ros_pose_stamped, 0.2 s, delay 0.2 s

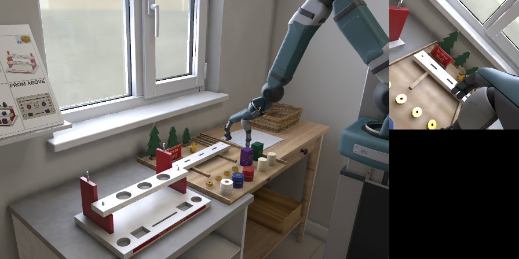R 86 -481 957, 0 0 -100, 2 -100 0, 72, tips 15 4 125, 21 90 126, 4 90 126. Base. Camera 1091 191 1439, -70 -62 -35, -67 74 3
pose: {position: {x: 0.0857, y: -0.4809, z: 0.9566}, orientation: {x: 1.000, y: 0.012, z: 0.002, w: 0.000}}
gripper: {position: 0.0715}
thumb: {thumb_x: 0.0150, thumb_y: 0.0035, thumb_z: 0.1246}
index: {index_x: 0.0213, index_y: 0.0899, index_z: 0.1256}
middle: {middle_x: 0.0044, middle_y: 0.0901, middle_z: 0.1256}
base: {forward: 0.0000, left: 0.0000, turn_left: 0.000}

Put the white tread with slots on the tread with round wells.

pose: {position: {x: 0.0872, y: -0.4809, z: 0.9564}, orientation: {x: 1.000, y: 0.012, z: 0.002, w: 0.000}}
gripper: {position: 0.0720}
thumb: {thumb_x: 0.0146, thumb_y: 0.0032, thumb_z: 0.1246}
index: {index_x: 0.0212, index_y: 0.0901, index_z: 0.1256}
middle: {middle_x: 0.0045, middle_y: 0.0903, middle_z: 0.1256}
base: {forward: -0.0095, left: 0.0000, turn_left: 0.000}
